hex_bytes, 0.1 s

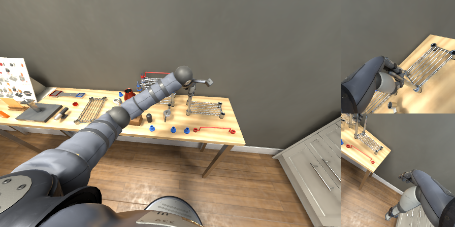R 503 254 86, 0 100 0, 10 0 100, 96, tips 15 -12 123, 21 106 124, 4 106 125, -13 107 122, -28 104 102. L 116 410 521, 8 99 9, -35 11 -93, 3, tips 15 -36 124, 24 -55 126, 6 -53 125, -10 -43 56, -22 -42 50. Camera 575, 0 74 68, 100 0 0

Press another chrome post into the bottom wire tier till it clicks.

8008008008008008000008008008008008008008008008008008008008008008007F6805862800800800FFF800800800800800800800800800800800800800800800
